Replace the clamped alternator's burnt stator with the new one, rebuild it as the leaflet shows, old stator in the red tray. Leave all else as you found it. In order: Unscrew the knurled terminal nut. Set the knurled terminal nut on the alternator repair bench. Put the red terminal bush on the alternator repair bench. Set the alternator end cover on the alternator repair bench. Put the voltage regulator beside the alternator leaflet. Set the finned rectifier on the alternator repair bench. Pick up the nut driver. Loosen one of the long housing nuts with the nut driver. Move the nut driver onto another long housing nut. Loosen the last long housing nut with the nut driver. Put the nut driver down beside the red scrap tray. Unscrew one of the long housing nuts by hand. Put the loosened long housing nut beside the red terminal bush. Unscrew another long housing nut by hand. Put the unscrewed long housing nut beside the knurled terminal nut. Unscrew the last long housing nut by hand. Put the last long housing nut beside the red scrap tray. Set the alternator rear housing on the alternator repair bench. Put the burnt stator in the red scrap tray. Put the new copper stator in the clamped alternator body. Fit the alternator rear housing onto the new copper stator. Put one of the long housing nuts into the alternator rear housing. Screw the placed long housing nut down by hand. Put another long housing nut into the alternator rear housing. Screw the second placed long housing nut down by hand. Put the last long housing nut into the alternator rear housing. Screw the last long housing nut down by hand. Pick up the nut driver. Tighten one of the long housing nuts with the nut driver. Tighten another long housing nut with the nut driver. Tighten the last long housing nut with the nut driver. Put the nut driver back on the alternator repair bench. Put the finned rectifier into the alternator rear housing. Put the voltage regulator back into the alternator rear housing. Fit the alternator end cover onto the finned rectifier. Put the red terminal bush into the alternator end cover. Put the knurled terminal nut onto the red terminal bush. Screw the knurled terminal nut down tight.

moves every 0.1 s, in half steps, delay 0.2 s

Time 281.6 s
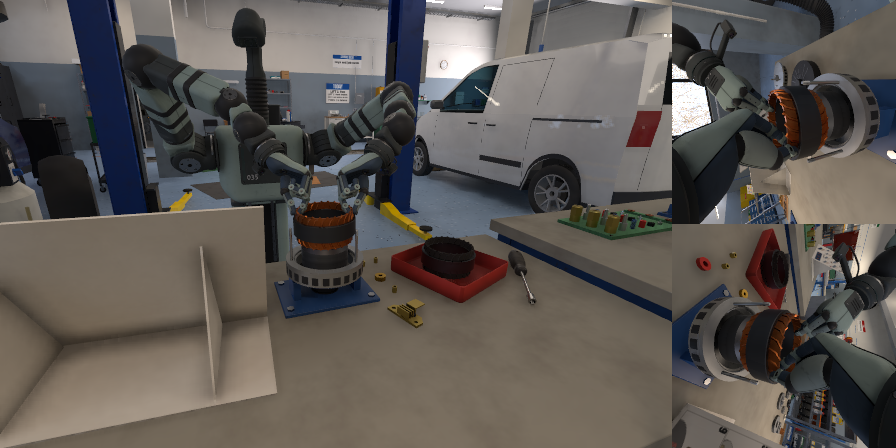C519 R478549412502582443600499502000t513535604i514547606m506538553r491536547e392477459 L507548413500582443600501501000t514464603i514452605m506462552r491464547e541492508

R496528503 L495526503
R499528504 L495526505
R499528504e509522482 L497526505
R499526504 L497526505
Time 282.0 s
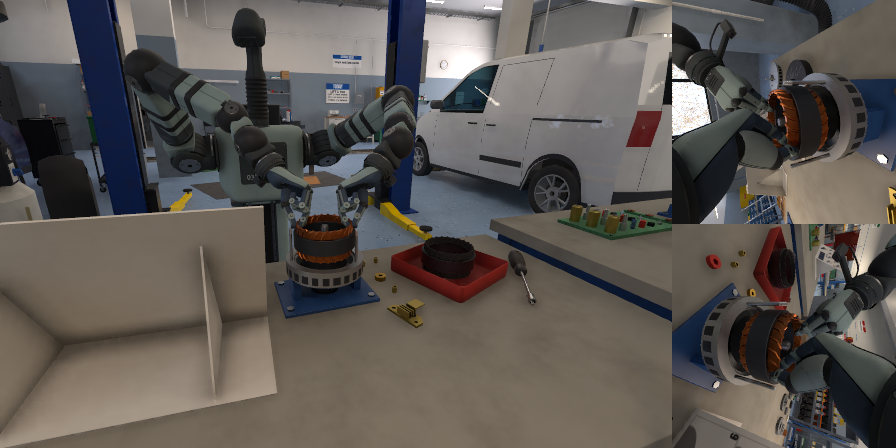C519 R478556412502582443600499502000t513535604i514547605m506538553r491536547e393480456 L507556413500582443600501501000t514464603i514452605m506462552r491464547e542494507

R498524502 L495524505
R498520502 L495518503
R499510504 L495508505
hold
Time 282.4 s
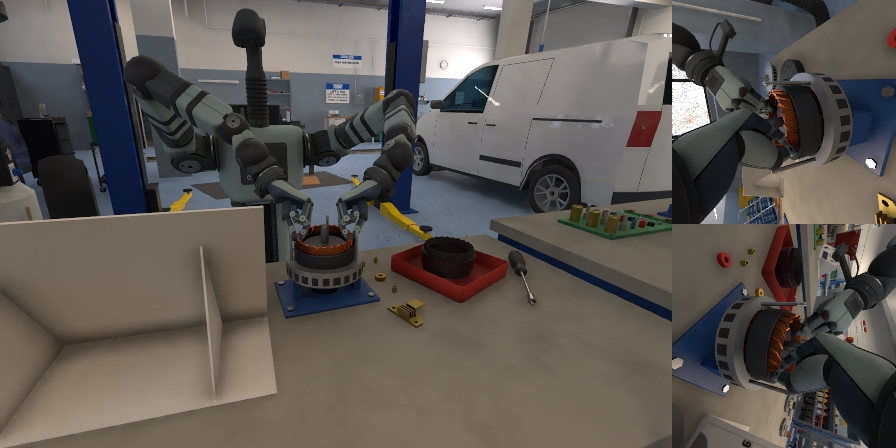C519 R478562412502582443600499502000t513535604i514547605m506538553r491536547e394483453 L507562413500582443600501501000t514464603i514452605m506462552r491464547e543497505

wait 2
R498500500t502524488i505473486 L494498501t500478489i505526486
Rt500499500i500499500 Lt500501500i500501500
Ri500501500 Li500499500
Li500498500
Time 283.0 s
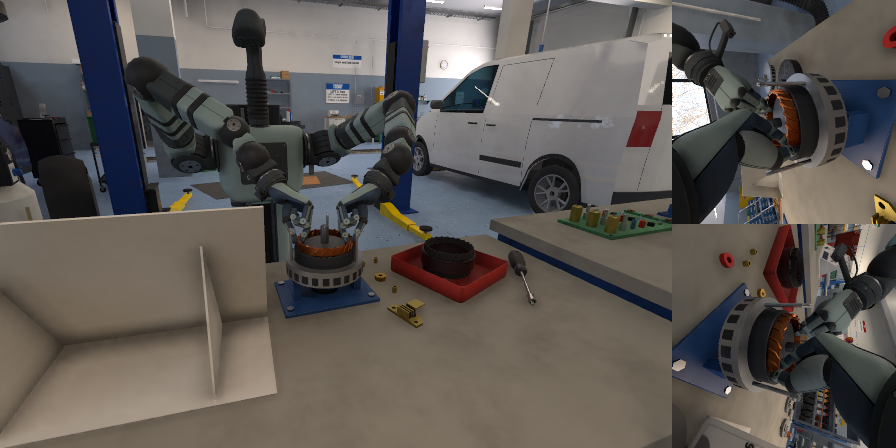C519 R478563412502582443600499503000t513535604i514547605m506538553r491536547e395484453 L507563413500582443600501501000t514465604i514453605m506462552r491464547e543498505

Rt500501499i500501499 Lt500499499
Ri500501499 Li500498500
Rt500496500i499505500m500500501 Lt499503499i499494500m500500501
Rt500492500i499508500m500500502r500499504 Lt499507500i499491500m500500502r500501504
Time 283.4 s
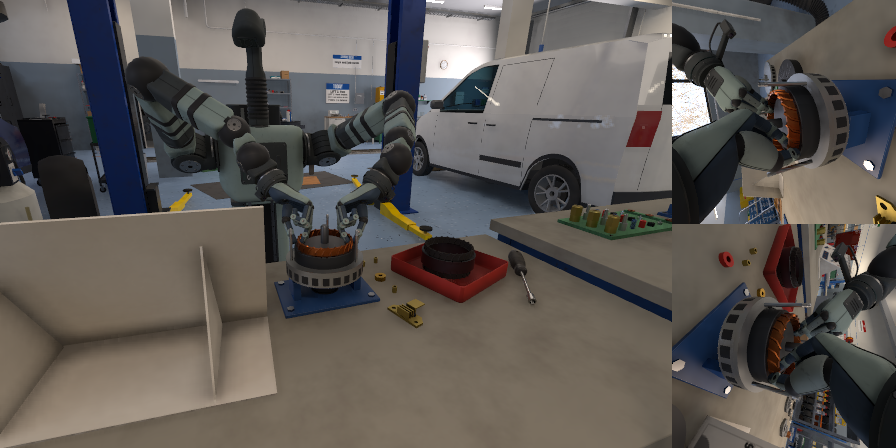C519 R478563412502582443600499502000t513532604i514549605m506538552r491536547e395484452 L507563413500582443600501501000t514468604i514451605m506462552r491464547e543498505

Rt499492500i498509500m500499506 Lt498508500i498490501m500501506
Rt500496500i499509500m500499504r501499504 Lt499505501i498490502m499501507r500500505
Rt500499500i499508501m500499506r501499505 Li498489502m499501504r500501505
Ri499508502 Lm500500502
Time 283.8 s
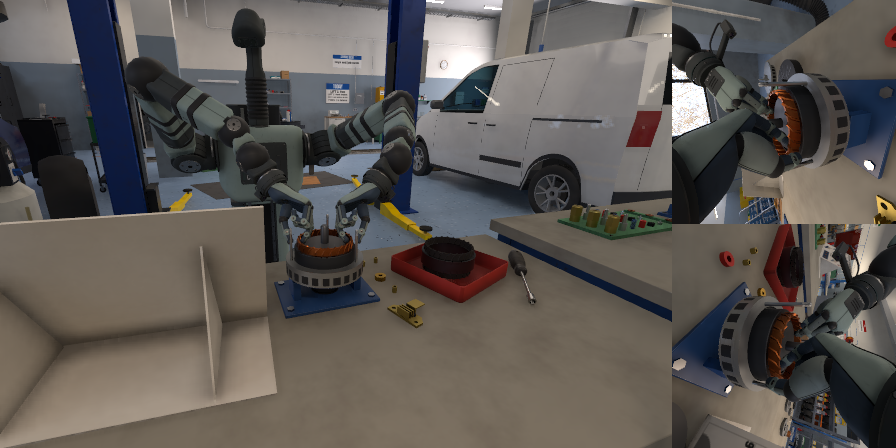C519 R478563412502582443600499502007t513525604i513552604m506537556r491535550e395484452 L507563413500582443600501501006t513474604i513449604m506463556r492465550e543498505

Rm500500504r500500503 Li499489502m500500502r500501503
Ri499508502 L496502501i499488502
Rr500500501 Lm500500502
R500490502i499509502 Li498487502m500500502
R500468502
R494444501502500500500i500503501 Li498486502
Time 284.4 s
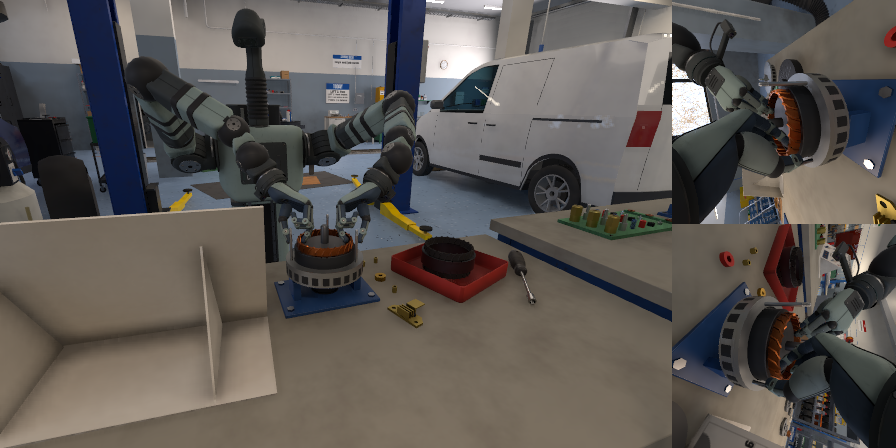C519 R478563412502582442600499502008t513525604i513554604m506537562r492534555e395484453 L507563413500582442600501501008t513476604i513447604m505463561r492466555e543498505

R486428501504500499500i501494499
R466430503513502495500i501492499
R440444506525504491500 Li499487501
R422458506534504489500i500497500
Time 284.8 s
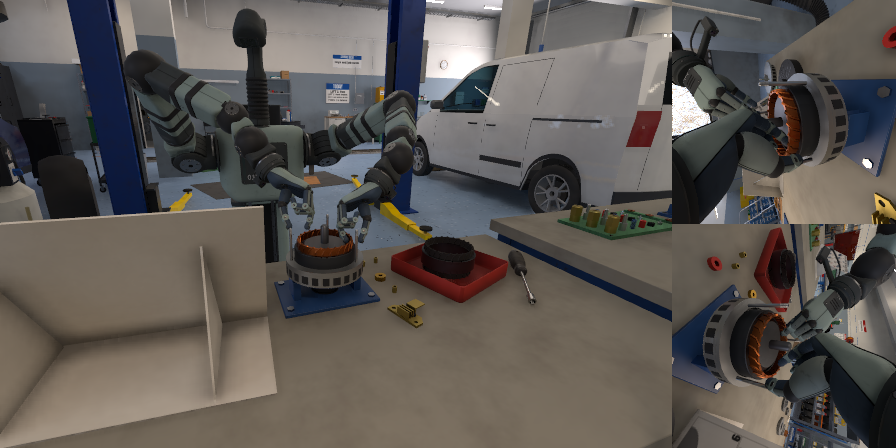C519 R478553412502583444600499502011t513525604i512560606m506537562r492534555e392480456 L508563414500582443600501501009t513476604i513445605m505463562r492466555e543498505

R416464507536502488500
R416466507538502486500 Li498486502
R416466509536504486500
R418468509536504486500 Li500496500
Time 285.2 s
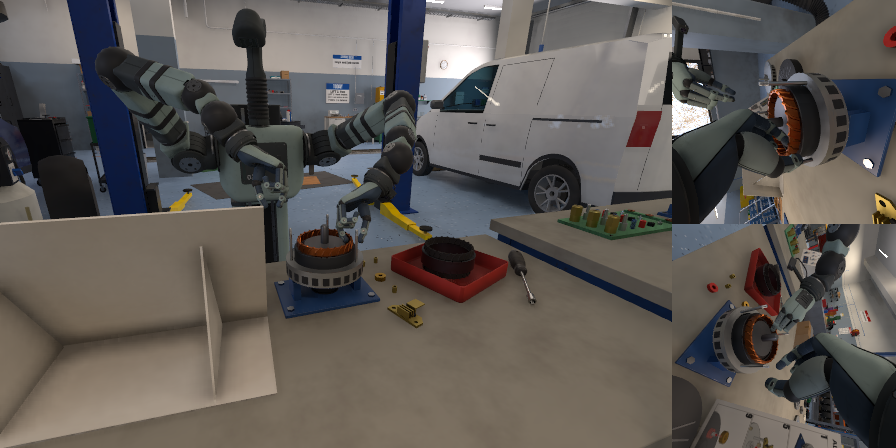C519 R464544414507592463600492499008t513525604i513554606m506537562r492534555e374479458 L507563413500582442600501501008t513476604i513445605m505463562r492466555e543498505

R422470510534504487500e424536507 Li501501500
R434474507530504488500 Li501503500
R452480506523502491500 Li501506500
R470488504513500495500 Li502508499
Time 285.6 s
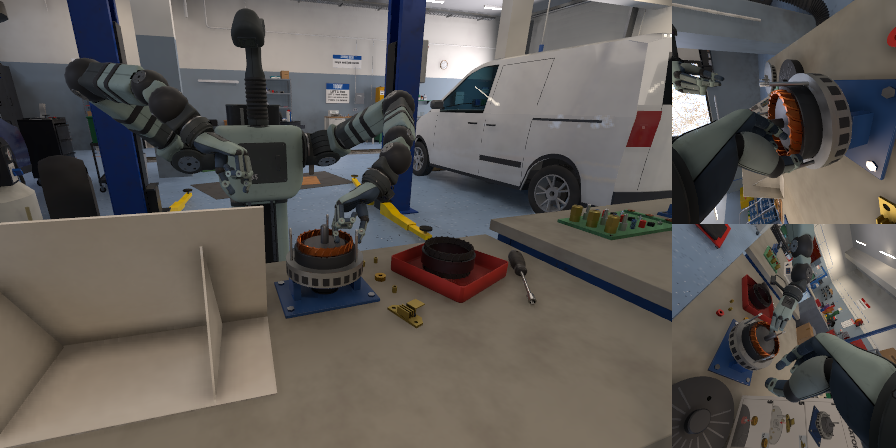C519 R447537417517598487598482493008t513525604i513554606m506537562r492534555e355485461 L506563413500582443600501501015t513476604i511432606m505463562r492466555e543498505

Li502509499
Li502509499
Li501509499
Li501508499
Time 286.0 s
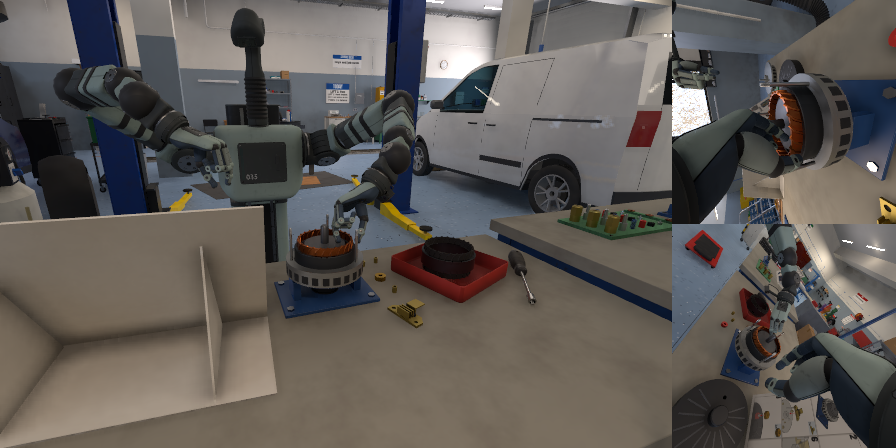C519 R440535418522598498597478490008t513525604i513554606m506537562r492534555e349489462 L506563413500582443600501501013t513476604i512436606m505463562r492466555e543498505

R500498502 Li501507499
hold
R505498503 Li501505499
Li501504499
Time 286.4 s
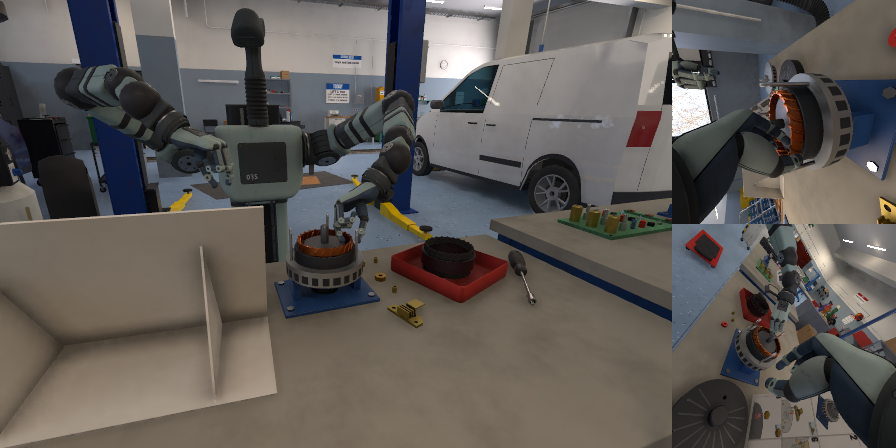C519 R440535418521598498597478490008t513525604i513554606m506537562r492534555e349489462 L506563413499582442600501501009t513475604i512444605m505463562r492466555e543498505

hold
Li501502500
Li501501500
hold
Rt499497501i500504501m499500503 Li501500500
Rt499487502i501515502m499503517 Li500499500
Rt499475502i503526501m498521536
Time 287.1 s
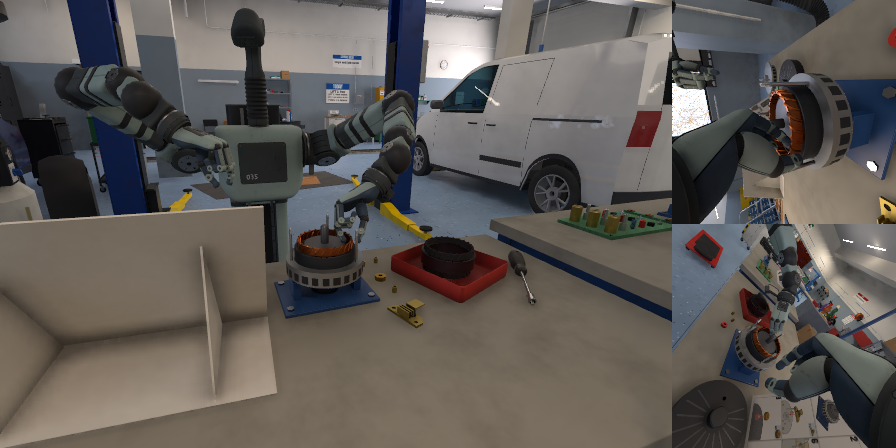C519 R441535418521598498597479490008t513525604i513554606m506537562r492534555e349488462 L506563413500582442600501501008t513475604i513446605m505463562r492466555e543498505

Rt500470499i506529498m499539538
Rt501477497i505521497m500548524 Li500499501
Ri504510497m502532507 Li500498501
Rm502518500
